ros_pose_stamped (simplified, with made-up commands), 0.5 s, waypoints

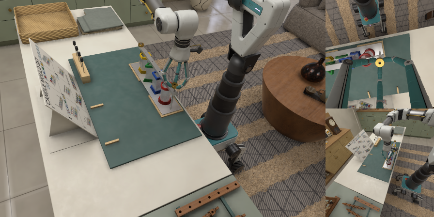R 410 42 959, 0 0 -100, 66 75 0, 24, tips 0 -18 199, 16 9 200, -15 9 199. Base. Camera 881 711 1664, -37 -58 -73, -89 44 10
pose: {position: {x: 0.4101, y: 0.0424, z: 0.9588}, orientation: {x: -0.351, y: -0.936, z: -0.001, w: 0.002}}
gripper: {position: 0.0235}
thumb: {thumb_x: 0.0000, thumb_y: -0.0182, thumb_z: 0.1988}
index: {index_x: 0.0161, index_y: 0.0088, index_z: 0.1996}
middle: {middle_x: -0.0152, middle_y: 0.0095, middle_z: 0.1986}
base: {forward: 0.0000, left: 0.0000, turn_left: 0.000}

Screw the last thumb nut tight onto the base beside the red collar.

pose: {position: {x: 0.4086, y: 0.0444, z: 0.9557}, orientation: {x: -0.323, y: -0.947, z: 0.000, w: 0.001}}
gripper: {position: 0.0086}
thumb: {thumb_x: 0.0000, thumb_y: -0.0024, thumb_z: 0.1939}
index: {index_x: -0.0049, index_y: -0.0050, index_z: 0.1906}
middle: {middle_x: 0.0018, middle_y: -0.0025, middle_z: 0.1916}
base: {forward: 0.0000, left: 0.0001, turn_left: 0.000}
